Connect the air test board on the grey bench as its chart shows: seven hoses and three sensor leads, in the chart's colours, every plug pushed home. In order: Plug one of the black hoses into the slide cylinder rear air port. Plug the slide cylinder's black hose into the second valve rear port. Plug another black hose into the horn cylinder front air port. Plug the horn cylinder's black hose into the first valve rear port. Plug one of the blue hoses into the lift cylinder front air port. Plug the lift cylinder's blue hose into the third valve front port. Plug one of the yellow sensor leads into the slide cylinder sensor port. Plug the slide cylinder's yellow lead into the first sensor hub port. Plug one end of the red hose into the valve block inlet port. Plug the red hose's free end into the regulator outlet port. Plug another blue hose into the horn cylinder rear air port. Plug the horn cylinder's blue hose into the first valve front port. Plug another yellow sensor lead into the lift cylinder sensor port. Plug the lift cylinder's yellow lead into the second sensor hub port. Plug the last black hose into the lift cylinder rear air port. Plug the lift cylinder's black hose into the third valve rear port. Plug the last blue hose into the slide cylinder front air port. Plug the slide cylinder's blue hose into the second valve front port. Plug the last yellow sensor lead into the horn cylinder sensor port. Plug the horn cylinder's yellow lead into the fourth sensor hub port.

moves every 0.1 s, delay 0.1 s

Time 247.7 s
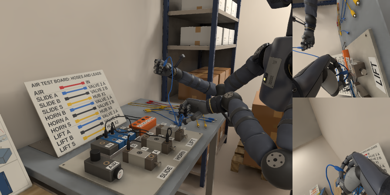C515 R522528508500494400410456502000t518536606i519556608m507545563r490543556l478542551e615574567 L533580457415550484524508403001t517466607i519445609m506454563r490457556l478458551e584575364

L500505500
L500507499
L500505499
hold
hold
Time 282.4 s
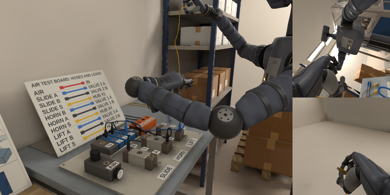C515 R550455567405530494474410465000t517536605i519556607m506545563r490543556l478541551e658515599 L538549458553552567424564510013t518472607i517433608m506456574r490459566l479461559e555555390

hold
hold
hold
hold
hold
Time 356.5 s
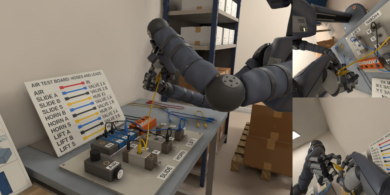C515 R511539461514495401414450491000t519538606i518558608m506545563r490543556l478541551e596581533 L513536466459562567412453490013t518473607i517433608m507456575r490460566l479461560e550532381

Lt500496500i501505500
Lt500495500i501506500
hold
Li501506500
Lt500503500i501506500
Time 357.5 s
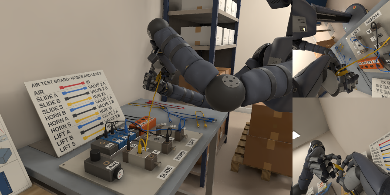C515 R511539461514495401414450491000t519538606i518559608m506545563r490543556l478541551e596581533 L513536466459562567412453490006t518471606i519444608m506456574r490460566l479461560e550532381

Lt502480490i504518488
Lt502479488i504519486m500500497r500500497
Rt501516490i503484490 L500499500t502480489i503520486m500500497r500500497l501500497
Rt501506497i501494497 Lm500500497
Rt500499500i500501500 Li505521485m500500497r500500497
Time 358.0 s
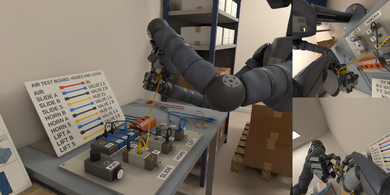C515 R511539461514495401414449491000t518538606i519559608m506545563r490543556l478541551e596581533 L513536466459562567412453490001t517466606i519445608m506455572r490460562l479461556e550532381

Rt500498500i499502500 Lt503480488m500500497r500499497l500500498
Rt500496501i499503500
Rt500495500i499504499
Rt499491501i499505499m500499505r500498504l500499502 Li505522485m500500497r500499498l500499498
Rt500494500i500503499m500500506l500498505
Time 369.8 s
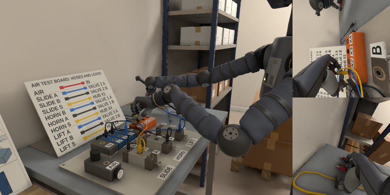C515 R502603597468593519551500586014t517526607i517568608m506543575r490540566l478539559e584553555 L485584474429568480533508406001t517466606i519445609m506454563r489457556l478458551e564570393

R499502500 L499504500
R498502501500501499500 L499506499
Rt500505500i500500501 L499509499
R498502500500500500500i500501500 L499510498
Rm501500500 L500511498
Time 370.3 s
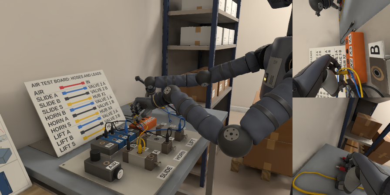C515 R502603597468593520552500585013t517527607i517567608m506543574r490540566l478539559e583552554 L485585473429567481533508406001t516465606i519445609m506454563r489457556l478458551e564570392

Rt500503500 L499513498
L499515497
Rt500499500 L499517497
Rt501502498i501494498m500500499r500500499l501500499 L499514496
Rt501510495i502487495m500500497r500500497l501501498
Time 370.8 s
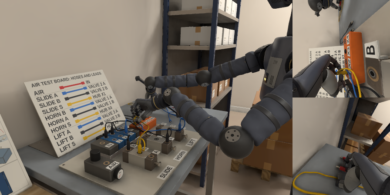C515 R502603598468593520552500585010t517530606i517568608m507543574r490540566l478539559e583552554 L485586473428567481533509406000t516465606i519445609m506454563r489457556l478458551e565571392

Rt502518491i504482491l501500497
Rt502518491i503484491m500500497r500500497l501500497 L499514497
Rt502516492i502486493m500500497r500500497l500500498
Rm500500497r500500497l500500498
Rt502516491i501484492m500500497r500500497l500500498
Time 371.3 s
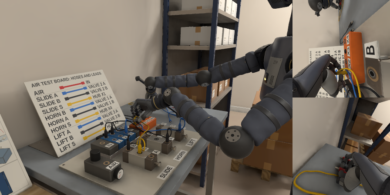C515 R502603598468593520552500585000t518538605i520560606m507543569r490540562l479539556e583552554 L485586473428567481533509406000t515465606i519445609m506454563r489457556l478458551e565571392

R496502500t502516489i503483490m500500497r500500497l500501498
Rt502517489i504482490m500500497l500501498
hold
Ri504481489m500500497r500501498l500501498
Rt502518488i504481488m500501498
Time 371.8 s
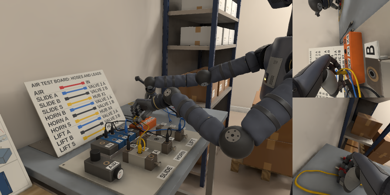C515 R501603598468593520552500585000t518538605i518560607m507543565r490540558l479540553e582551553 L485586473428567481533509406000t515465606i519445609m506454563r489457556l478458551e565571392

hold
Rt502519488m500501499r499501499l500501499 L499509497
L499504498
L499501499
Ri504480488r500502499 L499499501
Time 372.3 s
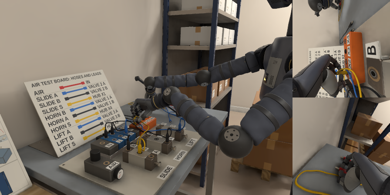C515 R501603598468593520552500585000t518539605i518559607m507545563r490541556l478542551e582551553 L485586473429568481533508406000t516465606i519445609m506454563r489457556l478458551e565571392

L499498501
hold
hold
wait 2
L499498501
hold
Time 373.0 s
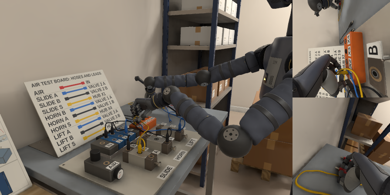C515 R501603598468593520552500585000t518538606i518559608m507545563r490543556l478542551e582551553 L485586474429568480533507406001t517465606i519445609m506454563r489457556l478458551e564571393

hold
L499499501
L499501501t503479487i505522483
Lt502484491i503515489m500501502r500501502l500501501
Lt501496497i501501496m500502507r501502506l501501503
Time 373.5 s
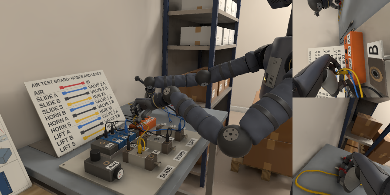C515 R501603598468593520552500585000t518538606i518559608m507545563r490543556l478542551e582551553 L485586474429568480533507406001t517466606i519445609m506455563r489457556l478458551e564570393

Lt500505501i499491499m500500508l501502507
Lt500507501i498490498m500500507r500501507l501502506
L500502500t500507502i498490499m500500508r500501505
Lt500503500i499496500m499501508r500501503l500501502
Lt500500499m499500507r500500502l500500502
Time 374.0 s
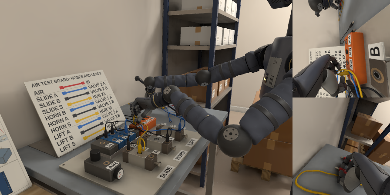C515 R501603598468593520552500585000t518538606i518559608m507545563r490543556l478542551e582551553 L485585474429567481533508406012t517472608i517434607m507456572r490460565l479461558e564570393

R499500500500499500500 L499503499500500498500
R499488500500495499500 L502502500501500494500t500499499i500501500
R500473500501490498500e513499522 L505499501502500490500
R501465499502487498500e516496527 L508497502504500487500m500500502
R502466498502485498500 L509496502504500486500
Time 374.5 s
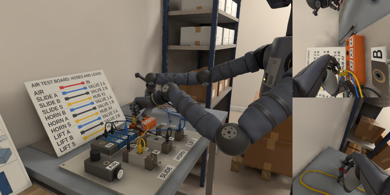C515 R501596597468593517543498590000t517538606i518559608m507545563r490543556l478542551e585551558 L487585474436575482534506406012t517472606i517434608m506457577r490460566l478461560e563569393

R503474495502483498500 L510493504504500485500
R504483492503482498500 L510487506505500484500m501500500
R506490490503482498500 L512478509505501483500m500500498
R506493489502482497500 L513471511505502484500t500501500i500499500
R507495488502481497500 L514474508507507488500i500499500m500500498
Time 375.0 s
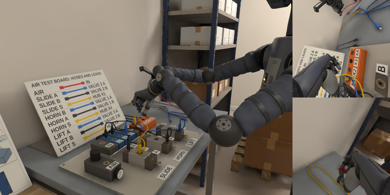C515 R503585593467594512511492599000t517538606i518559608m507545563r490543556l478542551e596552570 L494578478461592490534504406011t517471606i517434608m506457577r490460566l478461560e559564397

R506495488502481498500 L514482503508513493500m500500498
R507496488503482498500 L513487499509515497500
R506495487503482497500 L513490498509516499500
R506495487502481497500 L513492498509517499500
R506495488502481498500e516494514 L512492499509517499500
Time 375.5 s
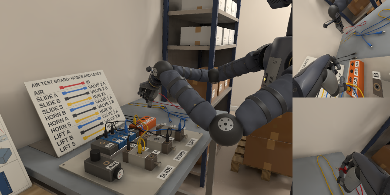C515 R507582586469595505475487596000t517538606i518559608m507545563r490543556l478542551e605553578 L502569480471595513510516402012t517472606i517433608m506457574r490460566l478461560e558562394

R507495489502482498500 L512492499509516500500
R507495488502482497500 L512493499508516500500
R507495488502481497500 L512492499508516499500
R506495488502481498500 L511492499509516499500
R506495488502482498500 L512493499509517499500
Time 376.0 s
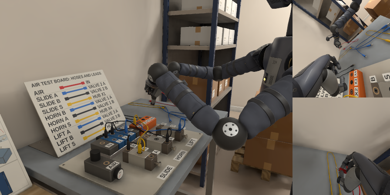C515 R511580579473596499442485580000t517538606i518559608m507545563r490543556l478542551e614550585 L509564480480591537480533408012t517472606i517433608m506457574r490460566l478461560e560564392

R506494488503482497500 L512493499508517499500
R506494488503481497500 L511492500508516499500
R506495488502481498500 L511492500509516500500
R507495489502482498500 L512492500509517500500
R507495488502482497500 L512493500508517499500
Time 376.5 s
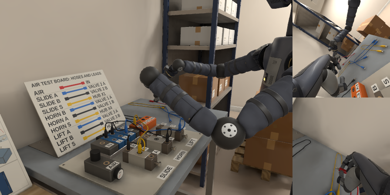C515 R514577572479598496417485554000t517538606i518559608m507545563r490543556l478542551e620547589 L516560481495583556453547425012t517472606i517433608m506457574r490460566l478461560e560565395

R506495487502482497500e506490506 L512493501508516499500
R505495487502481498500 L513493502508516499500
R506495488502481498500 L514493503508517499500
R506494488502482498500 L515494503508517500500
R506494488503482497500 L516495504509516500500e495493509
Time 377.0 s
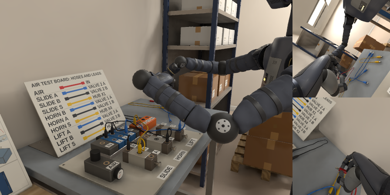C515 R518574565486599494403487521000t517538606i518559608m507545563r490543556l478542551e623542591 L524555482516573567434558453012t517472606i517433608m506457574r490460566l478461560e558564401

R506495487503481497500 L515494504509516499500e493488503
R506495487502481497500 L515494503508517499500e491486504
R506495487502482497500 L515495504508517500500e492486506
R507495487502482498500 L515494505508516500500e492486508
R507495487502481498500 L516494506508516499500e493486510
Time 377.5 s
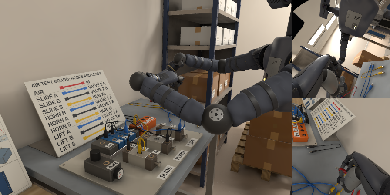C515 R521571558493600495401492485000t517538606i518559608m507545563r490543556l478542551e622540592 L534552484538561569424563486012t517472606i517433608m506457574r490460566l478461560e555558405

R506495487502481498500 L516494509509517499500e495487517
R506495487502481499500 L515494514508515499500e496489524
R507495487501482500500 L512497524505510500500
R508494487499483502500 L509499529
R505496492499489502500 L505499519
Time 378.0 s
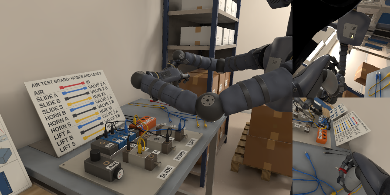C515 R525569551496600497413494451000t517538606i518559608m507545563r490543556l478542551e620539591 L542549493556552565425564513012t517472606i517433608m506457574r490460566l478461560e552552416

R502499497
L500500499
hold
hold
hold
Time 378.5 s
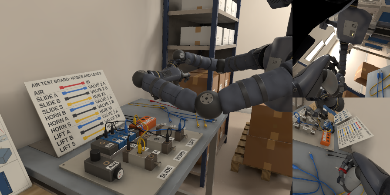C515 R526568549495600496416493446000t517538606i518559608m507545563r490543556l478542551e620539591 L543549496555552565424564513012t517472606i517433608m506457574r490460566l478461560e552551420

R501499501
R502499501 L500501500
R502499500
L501500500
hold
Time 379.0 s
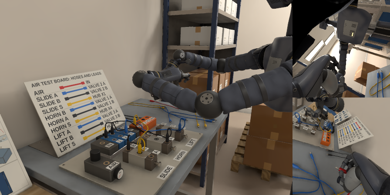C515 R526568549494600496416493446000t517538606i518559608m507545563r490543556l478542551e621539592 L543549496555552565424564513012t517472606i517433608m506457574r490460566l478461560e552551420

hold
R504497494498493502500
R508495488496485505500
R509494486494484508500
R509494486493485509500
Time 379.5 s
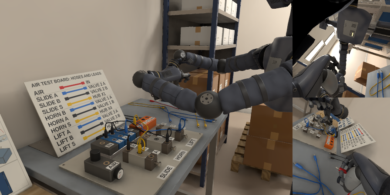C515 R528566546490599491425486435000t517538606i518559608m507545563r490543556l478542551e622539592 L543549496555552565424564513012t517472606i517433608m506457574r490460566l478461560e552551420

R509495486492486509500
R509495487492486510500
R509495487491486510500
R509495487491486510500
R508496487491486510500
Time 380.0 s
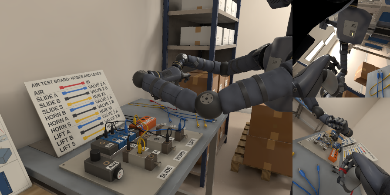C515 R533563538477593471450463422000t517538606i518559608m507545563r490543556l478542551e627544592 L543549496555552565424564513012t517472606i517433608m506457574r490460566l478461560e552551420

R508496487492486509500
R508496487492486509500
R508496487491486510500
R508496487491486510500
R508495487492486509500e494512492
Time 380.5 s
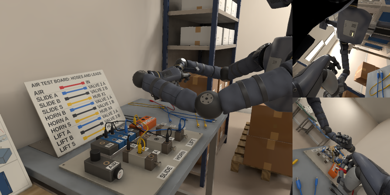C515 R537560530470581450481444420000t517538606i518559608m507545563r490543556l478542551e628551589 L543549496555552565424564513012t517472606i517433608m506457574r490460566l478461560e552551420

R507495487492487509500e493511492
R507496487491486510500
R507497487491486510500
R507496486492486509500
R507496486492486509500
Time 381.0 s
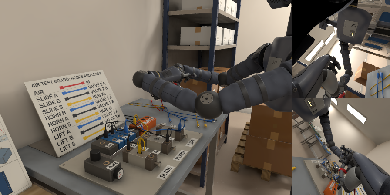C515 R541557522472566430513431429000t517538606i518559608m507545563r490543556l478542551e624559584 L543549496555552565424564513012t517472606i517433608m506457574r490460566l478461560e552551420

R507496487492486510500
R507496486492486510500
R507495486492486510500
R506495486492486509500
R506496486492486509500e484505486
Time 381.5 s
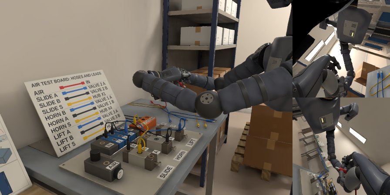C515 R545554514482549415544426448000t517538606i518559608m507545563r490543556l478542551e616566576 L543549496555552565424564513012t517472606i517433608m506457574r490460566l478461560e552551420

R507496486492487510500
R507496486492486510500
R506495486491486510500
R505496486492487509500
R505496488493488508500
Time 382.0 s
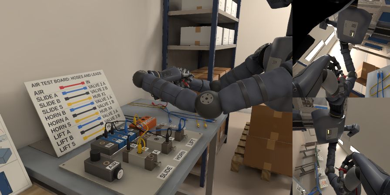C515 R549551506498532405568431475000t517538606i518559608m507545563r490543556l478542551e606569567 L543549496555552565424564513012t517472606i517433608m506457574r490460566l478461560e552551420

R504497490495490507500
R503498494497495504500
hold
hold
hold
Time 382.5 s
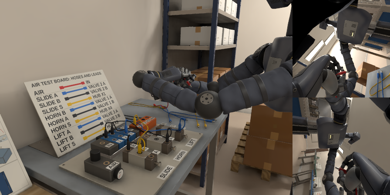C515 R551550502506526404575436487000t517538606i518559608m507545563r490543556l478542551e601569561 L543549496555552565424564513012t517472606i517433608m506457574r490460566l478461560e552551420

hold
L508498505501500501500
L516496511502499502500
L518496516
L514497519501499501500
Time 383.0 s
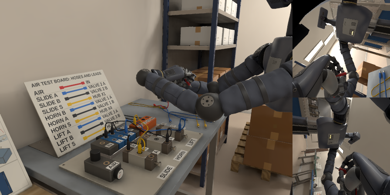C515 R551550502506526404575435487000t517538606i518559608m507545563r490543556l478542551e601569561 L548548500554552566423563513012t517472606i517433608m506457574r490460566l478461560e553553419

L508498519
L504500515
L502500508e499496504
hold
hold
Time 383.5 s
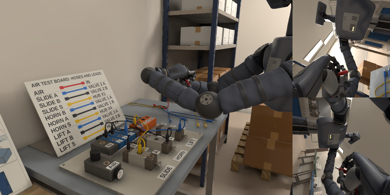C515 R551550503506526404575435487000t517538606i518559608m507545563r490543556l478542551e601569561 L551547507553552567423562513012t517472606i518434607m506457574r490460566l478461560e554553424

hold
L500500501m500499500
L501500502t500496500i500504501
Lt500495500
R500500499 Li500504500
Li500505500m500500501
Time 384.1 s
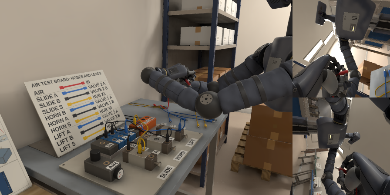C515 R551550503506526404575435487000t517538606i518559608m507544563r490543556l478542551e601569561 L551547507553552567423562513009t517470606i518436608m506456574r490460566l478461560e554553424

Lt501500500i501505500
Lt500504500i500505500
Li501505500
Li501505500
Li501505500
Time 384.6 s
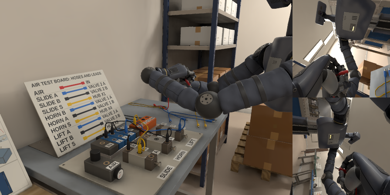C515 R551550502506526404575435487000t517538606i518559608m507544563r490543556l478542551e601569561 L551547507553552567423562513006t517470606i518442608m506456574r490460566l478461560e554553424

Lt500500501i500501499
Lt501494498i501505496m500500499r500500499l501500499
Lt501486494i502512492m500500497r500500497l501500497
Lt503480490i504518488
Lt503480489i504519487m500500497r500500497l501500497
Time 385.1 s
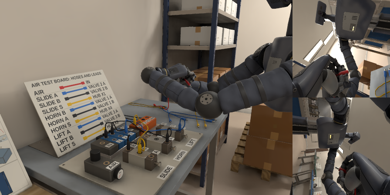C515 R551550502506526404575435487000t517538606i518558608m507545563r490543556l478542551e601569561 L551547507553552567423562513002t518467605i519445607m506456573r490459565l479461559e554553424

Rt502516490i503485490 Li504520486m500500497r500500497l501500497
Rt501506497i501494497 Lt503480489m500500497r500500497
Rt500499500i500501500 Li505521485m500500497r500500497l500500498
Rt499498500i499502500 Lt503480488m500500497r500500497l500500498
Rt499496501i499503500
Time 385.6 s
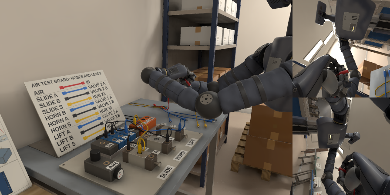C515 R551550502506526404575435487000t518537606i518559608m507545563r490543556l478542551e601569561 L551547507553552567423562513000t518466606i519445608m506456569r490460561l479461555e554553424

Rt500496500i500504500 Li505521485m500500497r500499497l500499498
Rt500492501i499506500m500500504r500498504l500498504
Rt500492500i499506499m500499506r500499503l500499503
Rt500496500m499499511r500498507l501498506 Lt503480487m500500497r499499499l500499499
Rm499500510r500499504l501499503
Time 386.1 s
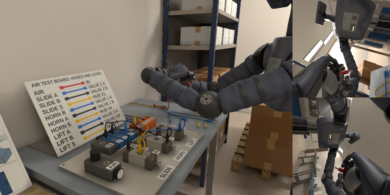C515 R551550502506526404575435487010t517529607i517565608m507544566r490541558l478540553e601569561 L551547507553552567423562513000t518466606i519446608m506456565r491459557l479460552e554553424

R500499501t500499500i500504500m499502509l500500502
R499498510m500502507r500500502l500500502 Lm500499499r500499499l500499499
R497496520m500501503r500500502
R494497524i500499500m500500499r500500502
R492500521i500497500r500500502l500500502e495490505
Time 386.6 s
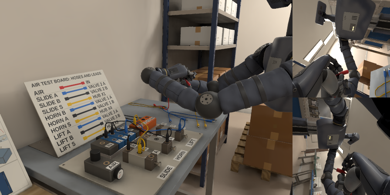C515 R550549507506526404575435487016t518527607i517571607m506545579r490540564l478539558e601568562 L551547507553552567423562513000t518466606i519445609m506455562r490458556l478458551e554553424

R495501512r500500502
Rm500499498l501500501
hold
hold
hold
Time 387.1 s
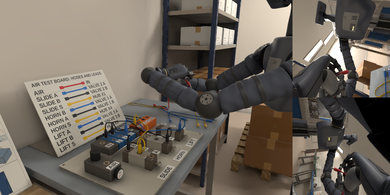C515 R548549513506526404575435487014t517527607i517568607m506543575r490540566l479539559e599565564 L551547507553552567423562513000t518466606i519445609m506455562r490458556l478458551e554553424

hold
R499500499
hold
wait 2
R497498512e498491506
R494497525e497474520
